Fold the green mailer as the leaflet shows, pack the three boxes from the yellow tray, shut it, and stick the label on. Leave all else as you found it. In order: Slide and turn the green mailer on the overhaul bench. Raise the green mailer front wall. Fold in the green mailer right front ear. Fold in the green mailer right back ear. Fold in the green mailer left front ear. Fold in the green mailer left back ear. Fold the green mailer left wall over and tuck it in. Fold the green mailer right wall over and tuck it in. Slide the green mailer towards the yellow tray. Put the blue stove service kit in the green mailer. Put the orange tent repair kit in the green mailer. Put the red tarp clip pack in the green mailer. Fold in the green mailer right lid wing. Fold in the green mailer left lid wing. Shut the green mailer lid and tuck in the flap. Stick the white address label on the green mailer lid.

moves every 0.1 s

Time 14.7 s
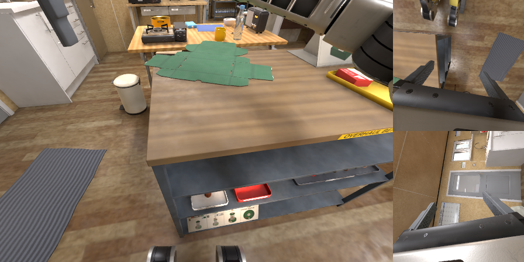C546 R475487381415475547482596519110e568515303 L444515303500600500400500500110e394478254 E500546

R516514539453514523500
R508512527457512524500
R504512518461511524500e491493500
R503513513463511525500e490491500
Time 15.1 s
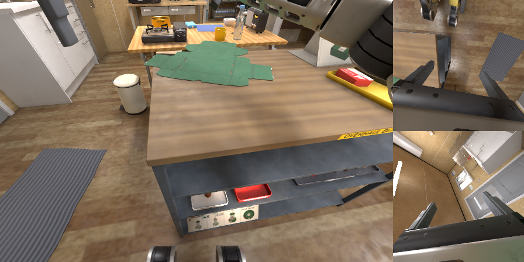C546 R480493394434488574448578466110e566513303 L444515303500600500400500500110e395478254 E500546

R504513511465512526500e490491499
R505515508466513526500e490491499
R506517505468514526500e490492499
R506518502471516526500e490492498
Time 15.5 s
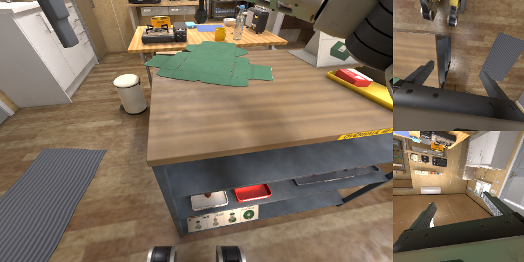C545 R482499398450506587418529451110e561509302 L444516303500600500400500500110e394478254 E500546

R507518500473517525500e490492498
R508518498475518525500e491492498
R510518496477519524500e492493498
R511519494478520523500e492494498
